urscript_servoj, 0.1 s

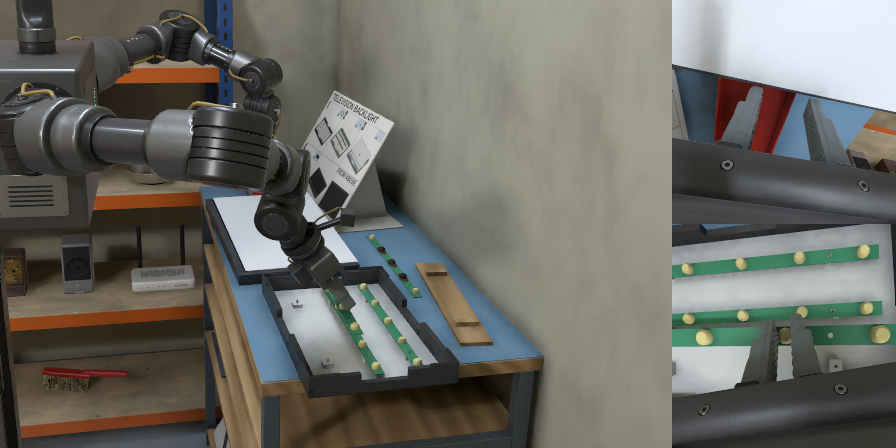R joints 102 48 -119 122 -49 -33 -37, 553 -273 917, 56 12 -82, 21 -98 1, 13. L joints 106 56 -125 96 -71 4 -135, 493 479 888, -1 7 -100, -99 -10 0, 40. Torso joints 722. Camera 263 -1584 1519, 19 93 -33, 98 -19 3
servoj([1.7721, 0.8308, -2.0725, 2.1337, -0.8567, -0.5808, -0.6429]) # right
rq_move(225) # right
servoj([1.8536, 0.9785, -2.1740, 1.6829, -1.2369, 0.0693, -2.3636]) # left
rq_move(163) # left
set_torso([0.722])

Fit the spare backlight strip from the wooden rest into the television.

servoj([1.7598, 0.9001, -2.1013, 2.2286, -0.8345, -0.6414, -0.6722]) # right
rq_move(255) # right
servoj([1.8544, 0.9770, -2.1740, 1.6802, -1.2379, 0.0710, -2.3649]) # left
